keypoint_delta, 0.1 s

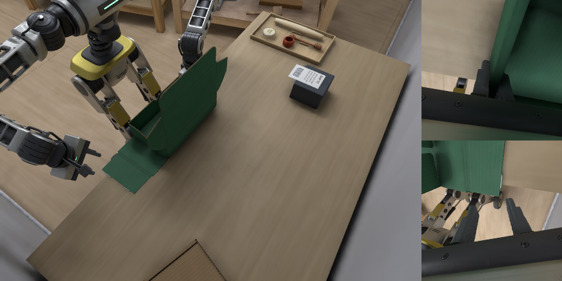R -351 729 389, 20 93 32, -28 37 -89, 44. L -58 766 714, 1 100 0, -57 0 -82, 9. Base. Camera 1696, 0 84 54, 100 0 0

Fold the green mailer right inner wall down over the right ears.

R475533473523487504501497519 L501509500505499508494499493 B500500500
